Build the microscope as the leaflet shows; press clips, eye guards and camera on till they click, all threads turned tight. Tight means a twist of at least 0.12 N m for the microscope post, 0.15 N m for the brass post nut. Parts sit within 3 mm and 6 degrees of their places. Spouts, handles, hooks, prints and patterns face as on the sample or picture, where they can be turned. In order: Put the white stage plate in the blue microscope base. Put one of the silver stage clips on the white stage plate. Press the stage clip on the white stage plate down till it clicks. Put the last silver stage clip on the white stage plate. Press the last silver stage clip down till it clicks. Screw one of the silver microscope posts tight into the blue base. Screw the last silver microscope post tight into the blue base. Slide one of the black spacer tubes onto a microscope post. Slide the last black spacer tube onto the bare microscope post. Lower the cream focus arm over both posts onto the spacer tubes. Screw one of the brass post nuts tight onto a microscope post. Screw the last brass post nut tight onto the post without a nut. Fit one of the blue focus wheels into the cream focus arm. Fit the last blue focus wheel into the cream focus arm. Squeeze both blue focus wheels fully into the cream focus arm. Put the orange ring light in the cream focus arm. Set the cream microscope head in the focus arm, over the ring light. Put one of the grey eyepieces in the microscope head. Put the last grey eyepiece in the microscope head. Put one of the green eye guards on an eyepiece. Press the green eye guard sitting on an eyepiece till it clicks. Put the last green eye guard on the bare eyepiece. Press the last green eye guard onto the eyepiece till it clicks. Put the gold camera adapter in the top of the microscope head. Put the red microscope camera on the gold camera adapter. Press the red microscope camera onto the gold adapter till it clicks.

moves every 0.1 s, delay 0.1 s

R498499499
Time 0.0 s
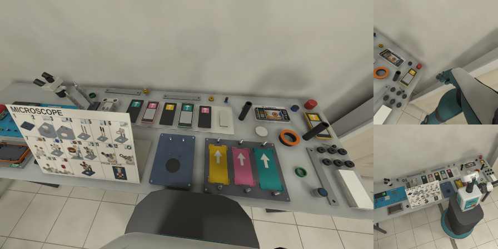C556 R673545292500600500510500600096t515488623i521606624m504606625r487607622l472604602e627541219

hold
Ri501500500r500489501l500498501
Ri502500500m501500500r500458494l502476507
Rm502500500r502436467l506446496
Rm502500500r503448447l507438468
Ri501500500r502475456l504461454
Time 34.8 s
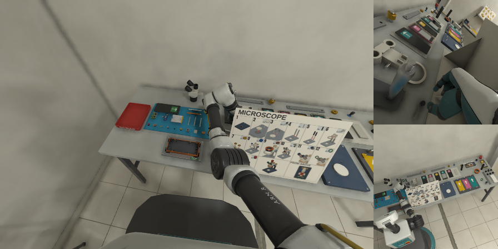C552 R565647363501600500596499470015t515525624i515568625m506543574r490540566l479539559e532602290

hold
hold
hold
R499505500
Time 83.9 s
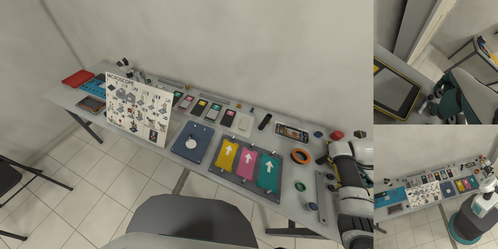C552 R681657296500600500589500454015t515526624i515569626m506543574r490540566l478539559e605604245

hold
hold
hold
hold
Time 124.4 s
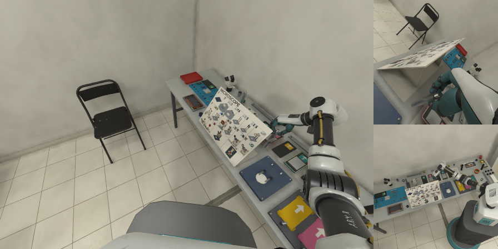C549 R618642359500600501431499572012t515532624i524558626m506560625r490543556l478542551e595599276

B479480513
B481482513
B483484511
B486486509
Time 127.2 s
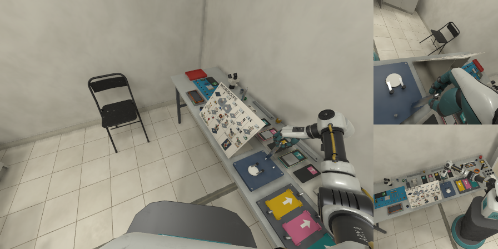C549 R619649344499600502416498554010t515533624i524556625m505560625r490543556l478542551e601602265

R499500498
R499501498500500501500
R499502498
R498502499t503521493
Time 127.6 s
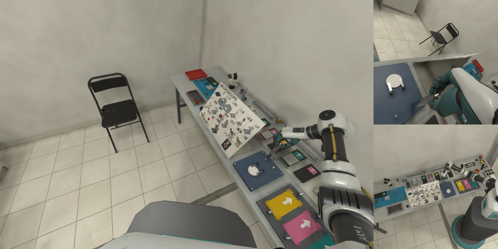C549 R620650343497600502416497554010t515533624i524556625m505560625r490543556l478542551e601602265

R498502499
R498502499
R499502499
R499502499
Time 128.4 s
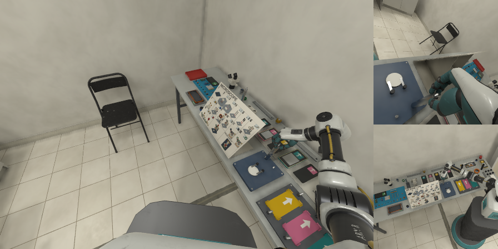C549 R620653344497600502416497554010t515533624i524556626m505560625r490543556l478542551e600602266

hold
hold
R499500498500508500500
R499501498500516500500
R499501498500526500500
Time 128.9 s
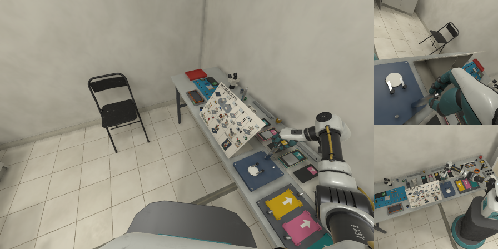C549 R620653344498600502417497556010t515533624i524556625m505560625r490543556l478542551e600602265

R498501499500533500500
R498501499500541500500
R498501499500546500500
R498501499501549500500
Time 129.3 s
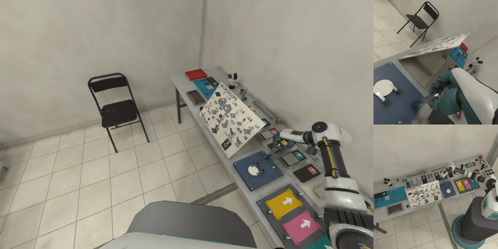C549 R620653344499600503453497588010t515534624i524556625m505561625r490543556l478542551e602609248

R498501500501550500500
R498501500501549500500
R499501500500552500500
R499501500500555500500
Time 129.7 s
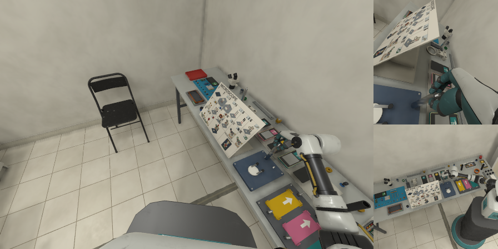C549 R619653344500600504506496600010t515534624i524556626m505561625r490543556l478542551e597615242

R500501500500559500500i497489495m500487494
R500501500500560500500
R501501500499562500500
R501501499499562500500
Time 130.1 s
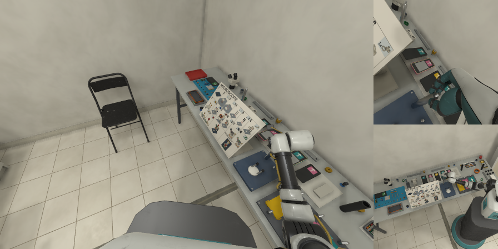C549 R620653345502600503572496569010t515534624i524556625m505560625r490543556l478542551e579624251

R501501499499562499500
R501501498499562499500
R501501498499561500500
R501501498499559500500
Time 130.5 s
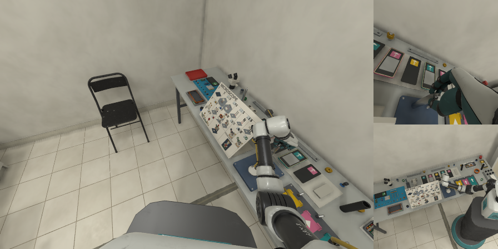C549 R621653345503600501599497486010t516533624i524556625m505560625r490543556l478542551e567617276

R501501497499554500500
R500501497499548500500
R500501496499536500500
R500500496499519500500
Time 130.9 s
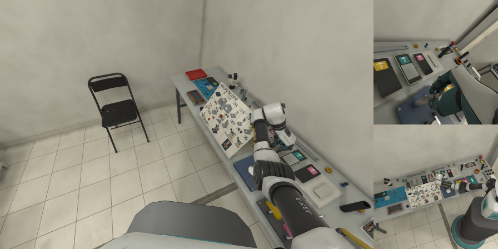C549 R621653345502600498569497427010t515533624i524555625m505560625r490543556l478542551e568601292

hold
hold
R497501498501496501500t502516495i498493498m500492497
R496500498502490502500t501506498i499498499m500497499
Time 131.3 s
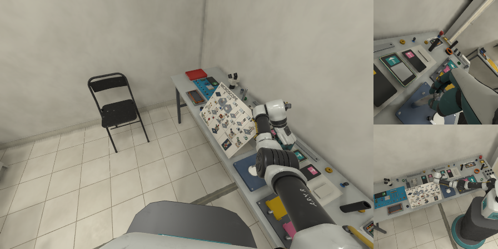C549 R621653344502600498561497421010t515533624i524555625m505560625r490543556l478542551e568599294

R496500498502475502500t500499500i500501500m500501500
R496501498501460501500t499496500i500502500m500503500
R496501498500448500500t498496500i500503500m500505500
R497500498500444499500t499497500
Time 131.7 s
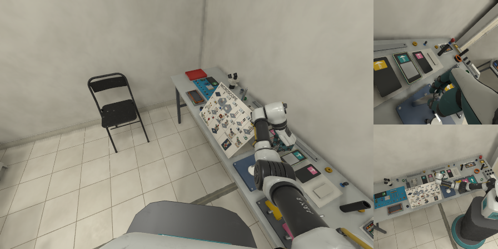C549 R620653344500600500585500448015t516530625i525559626m505562625r490543556l478542551e566613281

R498498498500441499500m500501500
R499498498500441499500i500499499
R499497498500441500500
R499498498501441500500i499499499
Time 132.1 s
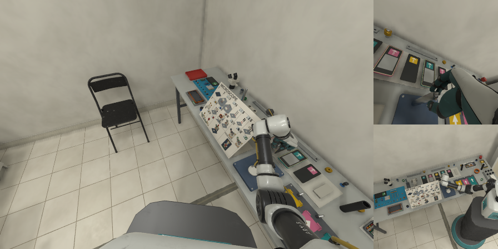C549 R620654344500600499598500522020t515528625i525562625m505564625r490543556l478542551e571623262

R499497498501441500500
R499498498501440500500i499498499
R499498498500441500500
R499498498500443501500i500497499
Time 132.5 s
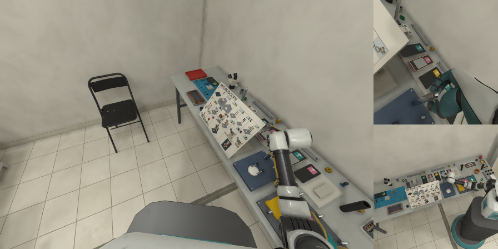C549 R620653344501600500554500584020t515528625i524562625m505564625r490543556l478542551e587621246

R500498498500446501500
R500497499500449501500i500496499
R500498499500450501500
R500497499500450501500i499496499
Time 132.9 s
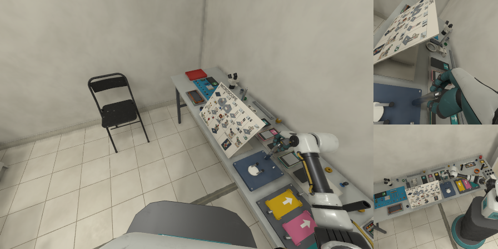C549 R619653344501600499486501599020t515528625i525561625m505564625r490543556l478542551e600612246

R501498499500451501500m500499500
R502498499500451501500
R501498499500451500500m500499499
R500497499500454500500
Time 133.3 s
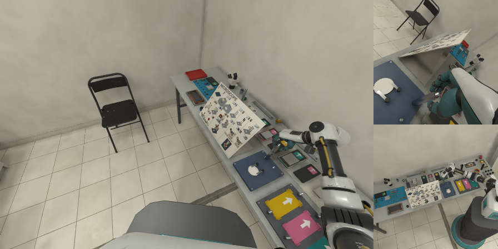C549 R620654344501600500429500571019t515528625i524562625m505564625r490543556l478542551e600604262

R499497499499461500500
R499497499499467500500i499496499
R499497498500476500500m500500501
Ri499495499
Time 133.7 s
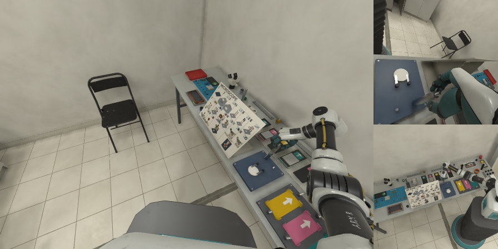C549 R620654344500600500405500532019t515528625i524562625m505563624r490543556l478542551e596596277

R499497497
hold
hold
R498498500500504500500t500506500i499499500m501500500r500497510l501497509
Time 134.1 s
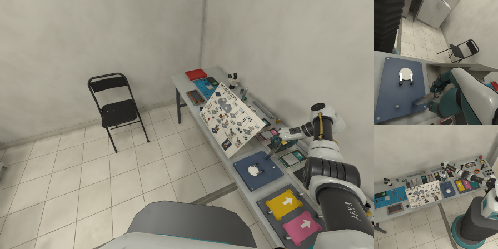C549 R620653344500600500402500522019t515528625i524560625m505564626r490543556l478542551e595592282

R498498501500510500500i500501501
R499498501500520500500t500506500
R499498499500529500500r500500503
R499498498500534500500t500504499i499495499m500497499
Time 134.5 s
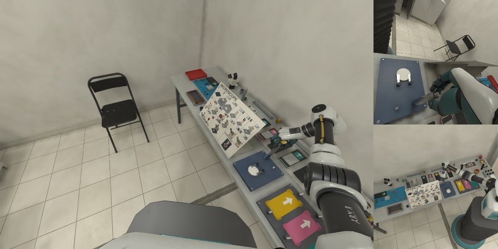C549 R621653344500600500407500538015t516533625i524563626m506564626r490540565l479539559e597599273

R498498498500539500500t500509497i498492497m500494498r500500498l500501498
R498498499501544500500t502514495i498489496m500491497r500500497l501500497
R497498499501548500500t502514495
R497498499501550500500m500493497r500500497l501500497
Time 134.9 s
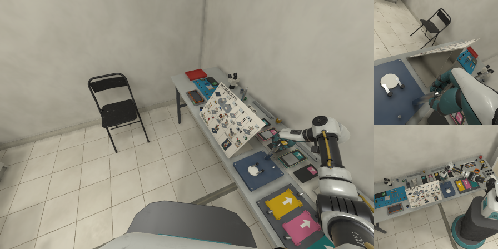C549 R620654344501600500439501580012t515534624i524561625m506562625r490540564l479539558e601608253

R497498499501550501500t502512496i498492498m500495498r500500497
R497498500501550500500t502514495i498491497m499494497l500500498
R498498500500551500500r500500497l500500498
R498498500500553500500l500500498
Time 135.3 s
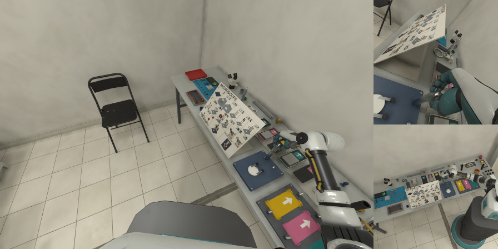C549 R620654344500600500500500600012t515535624i524561626m506562625r490540561l479539555e595616244

R498498500500556500500r500501497l500501498
R498498501500558500500
R499498501500560500500
R499498500499560500500t503514496r499501499l500501499
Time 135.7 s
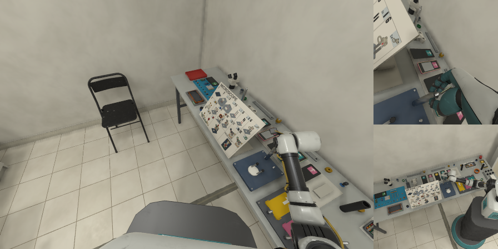C549 R619654344500600501567500574011t514535624i524560625m505562625r490541558l479540553e579624252

R499498500499560500500
R499498500499560500500
R499498500499559499500t503509497i498493498m501497499r500501499l500501499
R499498500499559500500t503510496
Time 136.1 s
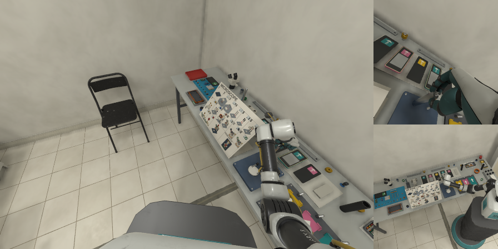C549 R620654344499600501600501505011t515534624i524560625m505561624r490542557l478541552e568620270

R499498500499559500500t503510497r500501499
R499498500500555500500r500501499
R499498500500548499500t503512497i498492497
R499498499500534500500t503513496m500496499
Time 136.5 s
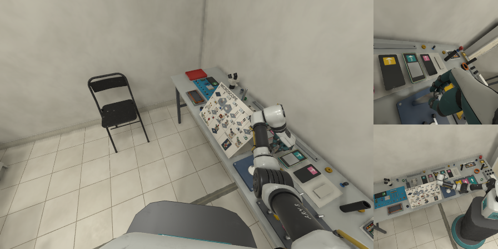C549 R620654344500600500577500436012t515534624i524561626m506562625r490543556l478542551e567605289

R499498499500518500500t503514495i498491496m500495498
Rt503512496i498491497
Rt503509498i498493498m500497499
Rt503509497
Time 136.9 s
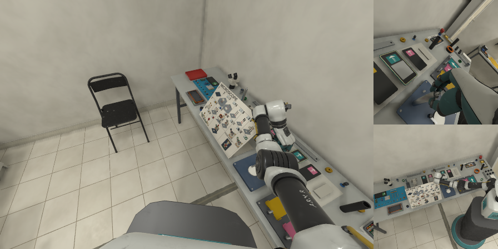C549 R620654344500600500560500420012t515534624i524561625m506562625r490543556l478542551e567600293

R499497499500498500500t502507498i499495498m500498499
R499498499500495500500t500502499i500498499m500499499
R499498499500489500500t500499500i500501500m500501500
R498498499500475500500t500497500i500503500m500503500
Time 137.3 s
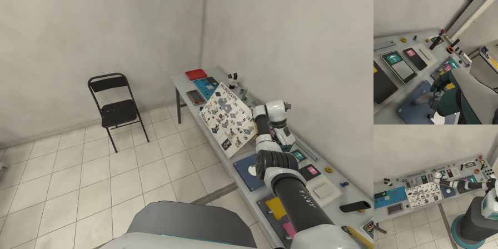C549 R620654345500600500563500423014t516533624i524562625m506562625r490543556l478542551e567602291

R498498498500461500500
R498498497500450500500
R499498497501445499500
R499498498500442499500t500499500m500499500r500499504l501498502
